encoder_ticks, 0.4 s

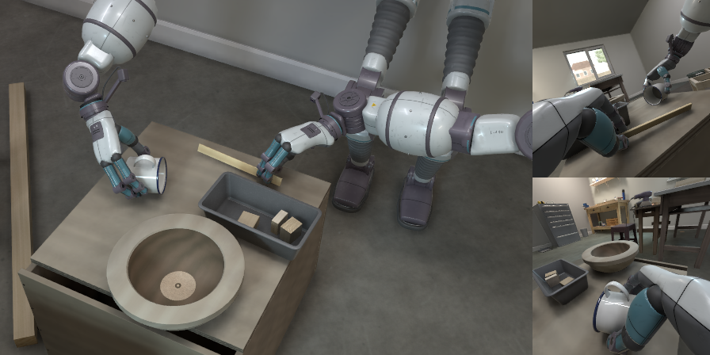R joints 24 55 -4 74 118 -55 -44, 524 -536 395, -15 60 -79, 97 23 -1, 79, tips 21 8 153, 30 108 154, 6 106 155. L joints 66 14 -108 97 -56 -66 111, 404 -273 381, 43 -45 -79, -75 31 -58, 3, tips 22 -45 153, 29 -70 155, 5 -67 154. Torso joints 241. Camera 1464 14 1483, -68 -18 -71, -31 95 5
2322,2668,2004,2888,3393,1421,1544,79,21,8,153,30,108,154,6,106,155,2794,2204,818,3147,1413,1295,3307,3,22,-45,153,29,-70,155,5,-67,154,241

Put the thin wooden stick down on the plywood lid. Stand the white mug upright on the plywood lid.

2322,2669,2004,2889,3393,1421,1544,91,22,2,153,30,114,154,6,112,155,2794,2204,818,3147,1413,1295,3307,21,22,-36,153,29,-79,154,6,-79,154,241
